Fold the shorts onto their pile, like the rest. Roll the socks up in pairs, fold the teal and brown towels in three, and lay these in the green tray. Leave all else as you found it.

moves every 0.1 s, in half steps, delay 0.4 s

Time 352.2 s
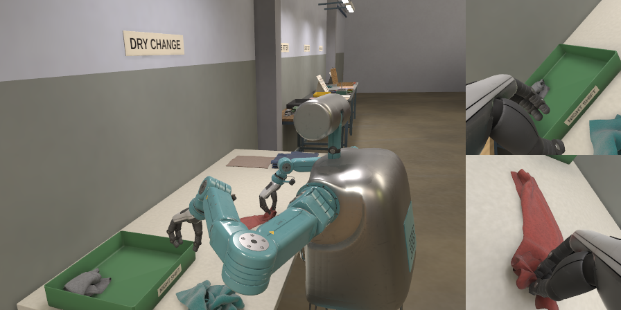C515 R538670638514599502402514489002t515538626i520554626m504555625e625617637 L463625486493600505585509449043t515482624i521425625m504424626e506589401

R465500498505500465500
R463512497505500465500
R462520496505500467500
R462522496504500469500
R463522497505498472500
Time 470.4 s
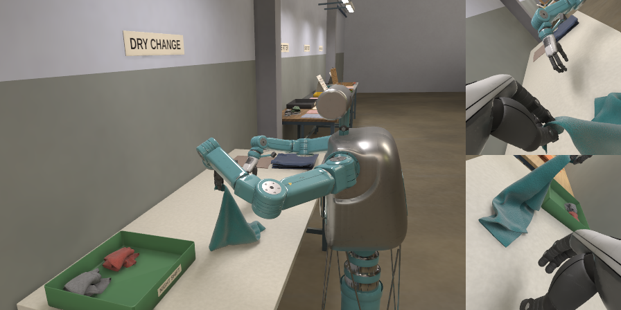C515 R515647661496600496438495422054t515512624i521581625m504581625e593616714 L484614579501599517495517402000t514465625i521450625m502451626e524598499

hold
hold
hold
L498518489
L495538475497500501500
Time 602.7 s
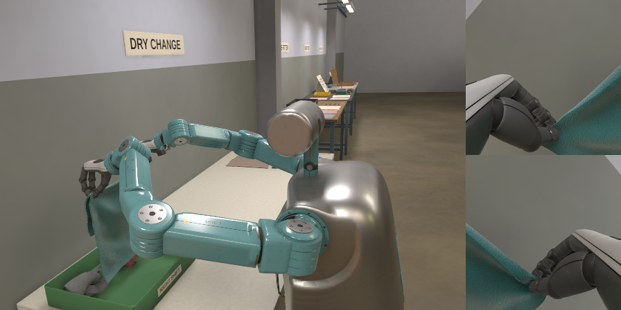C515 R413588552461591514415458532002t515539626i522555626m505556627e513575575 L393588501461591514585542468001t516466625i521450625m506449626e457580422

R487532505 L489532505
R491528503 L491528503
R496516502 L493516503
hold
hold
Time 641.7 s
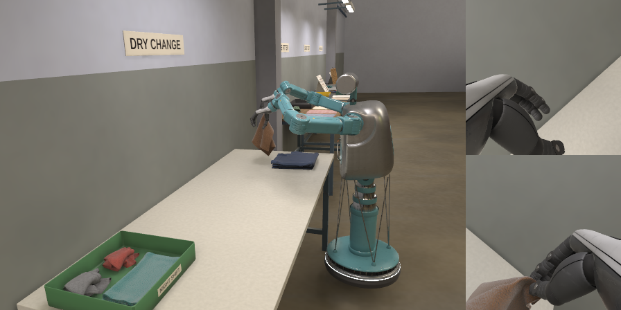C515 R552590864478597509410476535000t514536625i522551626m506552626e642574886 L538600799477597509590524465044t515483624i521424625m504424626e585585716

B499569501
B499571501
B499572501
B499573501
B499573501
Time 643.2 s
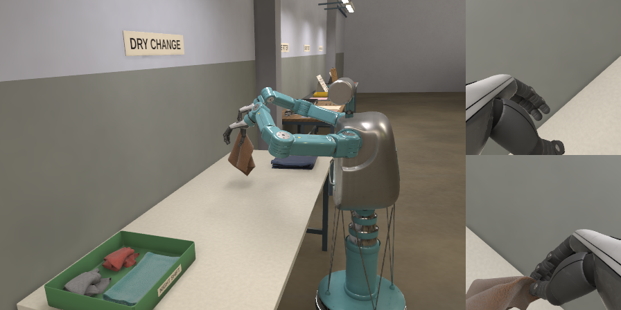C515 R511590752478597509409476534000t514536625i522551626m506552626e602574779 L498600688477597509591524466044t515483624i521424625m504424626e547585608

B500551500
B499546500
R501500503499500502500 B499542501
B499538501
B500533500
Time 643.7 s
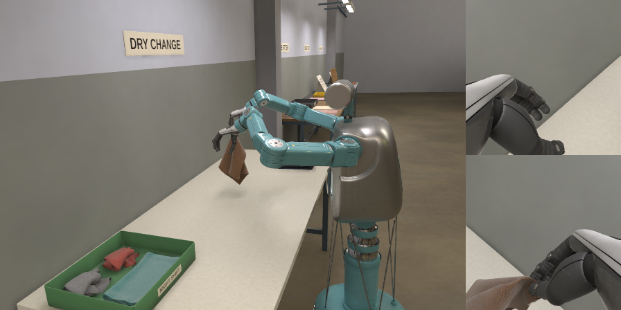C515 R499590720478597509409476534000t514536625i522551626m506552626e590574747 L486600656477597509591524466044t515483624i521424625m504424626e536585576

B500527500
B500522501
B499517501
B500511500
B500506500
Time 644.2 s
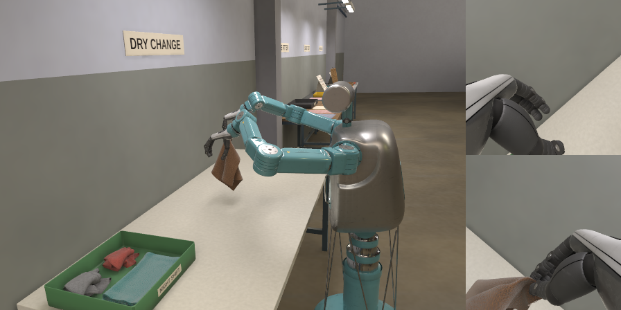C515 R492590699477597508409476534000t514536625i522551626m506552626e582574726 L479600634477597509591524466044t515483624i521424625m504424626e528585555

hold
hold
hold
hold
hold
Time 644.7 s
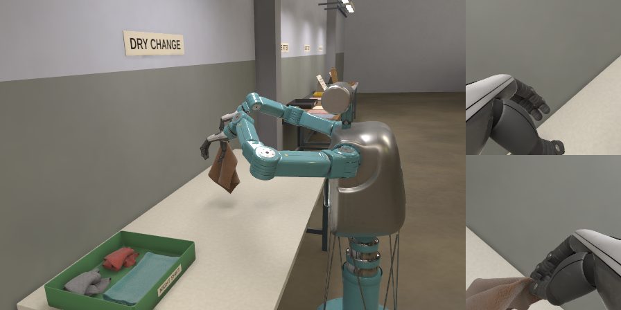C515 R489590691477597508409476534000t514536625i522551626m506552626e579574719 L476600627477597509591524466044t515483624i521424625m504424626e526585547

hold
hold
hold
hold
hold
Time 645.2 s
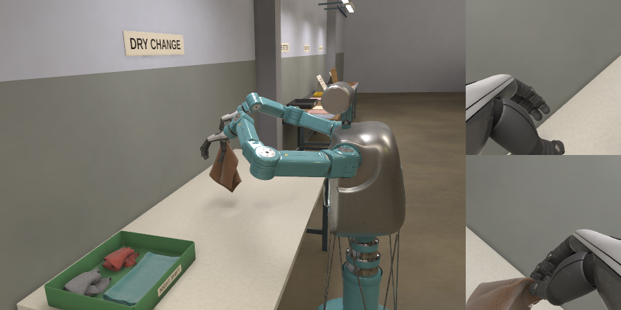C515 R489590691477597508409476534000t514536625i522551626m506552626e579574719 L476600627477597509591524467044t515483624i521424625m504424626e526585547

hold
hold
hold
hold
hold
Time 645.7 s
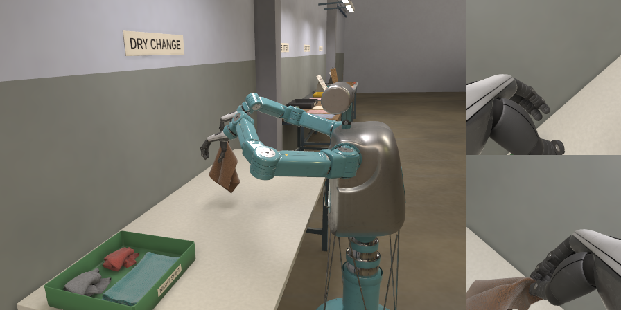C515 R489590691477597508409476534000t514536625i522551626m506552626e579574719 L476600627477597509591524466044t515483624i521424625m504424626e526585547

hold
hold
hold
hold
hold
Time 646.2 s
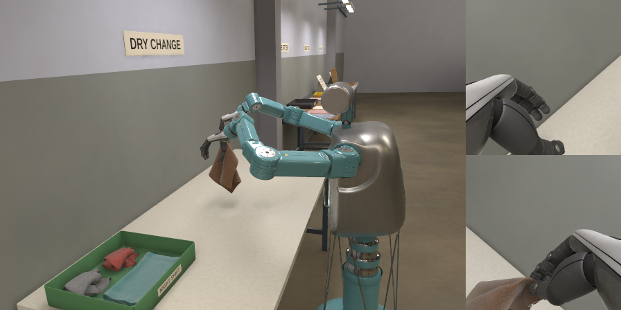C515 R489590691477597508409476534000t514536625i522551626m506552626e579574719 L476600627477597509591524466044t515483624i521424625m504424626e526585547

hold
hold
hold
hold
hold
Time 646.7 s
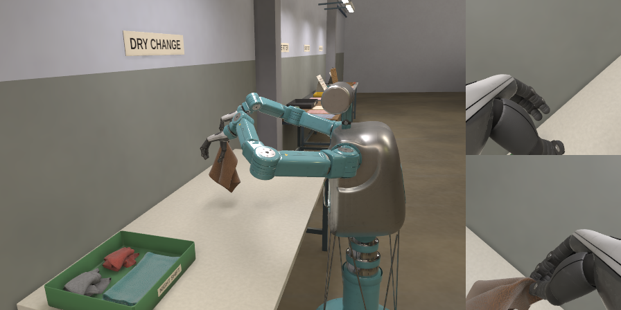C515 R489590691477597508409476534000t514536625i522551626m506552626e579574719 L476600627477597509591524466044t515483624i521424625m504424626e526585547

hold
hold
hold
hold
hold
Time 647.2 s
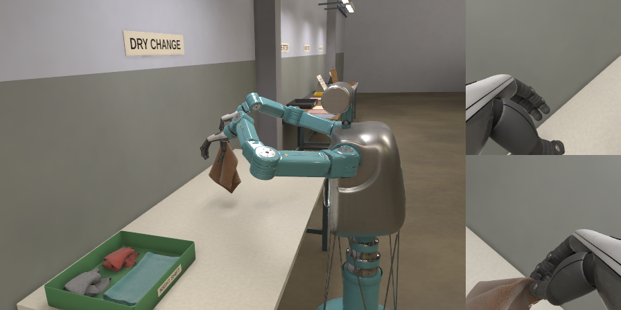C515 R489590691477597508409476534000t514536625i522551626m506552626e579574719 L476600627477597509591524466044t515483624i521424625m504424626e526585547

hold
hold
hold
hold
hold
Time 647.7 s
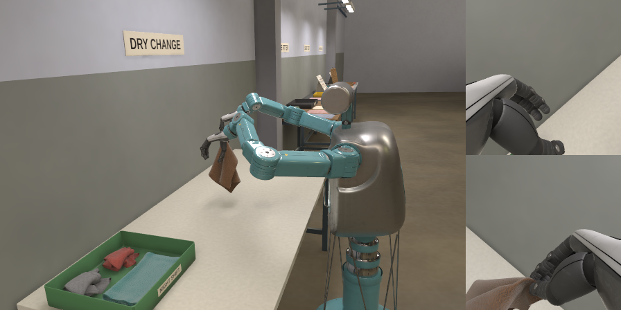C515 R489590691477597508409476534000t514536625i522551626m506552626e579574719 L476600627477597509591524466044t515483624i521424625m504424626e526585547

hold
hold
hold
hold
hold
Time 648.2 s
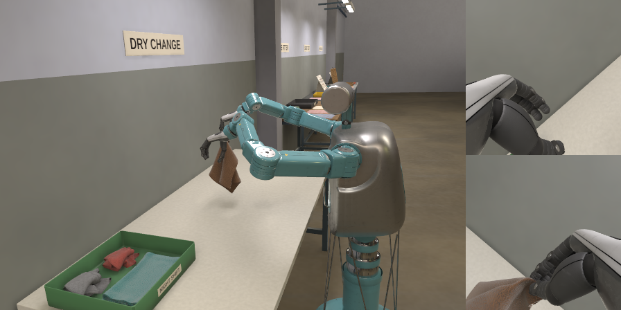C515 R489590691477597508409476534000t514536625i522551626m506552626e579574719 L476600627477597509591524466044t515483624i521424625m504424626e526585547

hold
hold
hold
hold
hold
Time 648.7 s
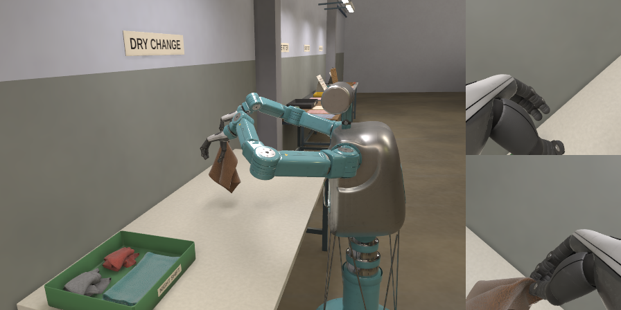C515 R489590691477597508409476534000t514536625i522551626m506552626e579574719 L476600627477597509591524466044t515483624i521424625m504424626e526585547

hold
hold
hold
hold
hold
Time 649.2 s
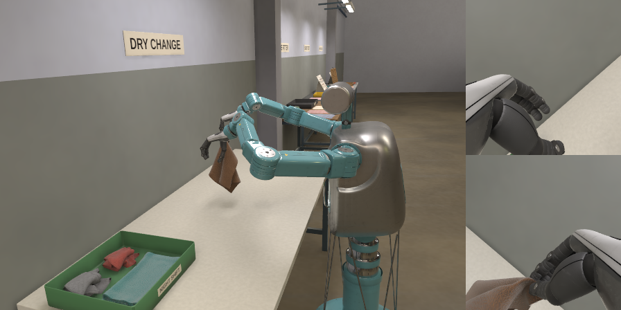C515 R489590691477597508409476534000t514536625i522551626m506552626e579574719 L476600627477597509591524466044t515483624i521424625m504424626e526585547

R507504486 L504502498
R516510472 L509504497
R521514466499500497500 L511506495499500497500
R523516467 L512506496
R525520466499500497500 L513508495499500497500
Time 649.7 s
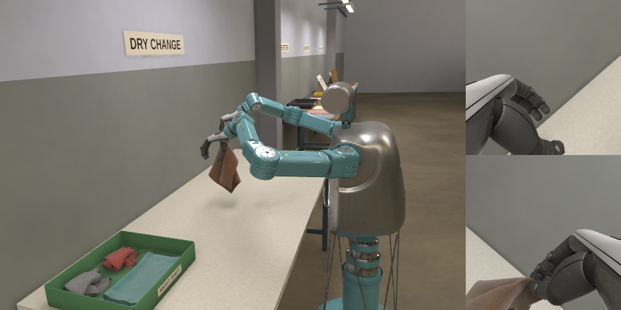C515 R489590691477597508409476534000t514536625i522551626m506552626e579574719 L476600627477597509591524466044t515483624i521424625m504424626e526585547

R528524470499500497500 L516510494
R530526474499502497500 L516514494497500498500
R530528477499502497500 L515516496498502496500
R534532482498500496500 L516518494
R538536487499500494500 L516518494499500497500
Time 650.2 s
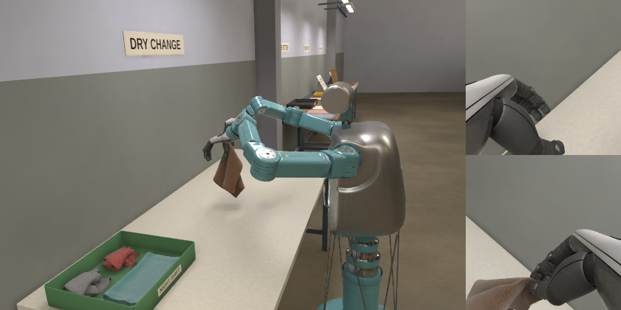C515 R495595682478597508409477534000t514536625i522551626m506552626e579575719 L480602625479597508591523466044t515483624i521424625m504424626e526585545

R539540496499500494500e511512520 L519522496
R537546503499500494500e515516525 L520526499498500496500
R530548513499500494500e515522525 L519528501
R521548522498500496500e516526526 L519530504499500497500
R517548531498500496500e523526533 L522532507499500497500
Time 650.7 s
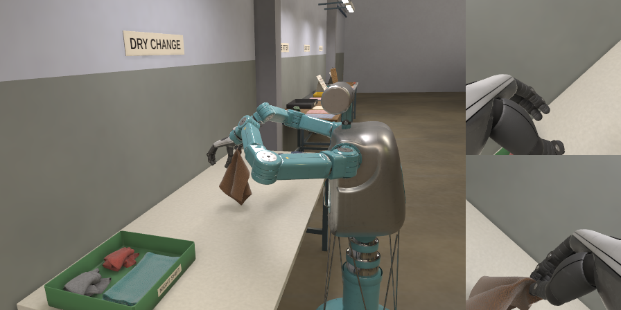C515 R504603677481598507408480534000t514536625i522551626m506552626e580579721 L484606624481598507592520466044t515483624i521424625m504424626e526587543

R517550539498500496500 L523530513498500496500
R517548543498500496500 L522530517
R517548546498500496500 L520532516499500497500
R517548543 L520532516499500497500
R517548543499500497500 L522530517498500496500
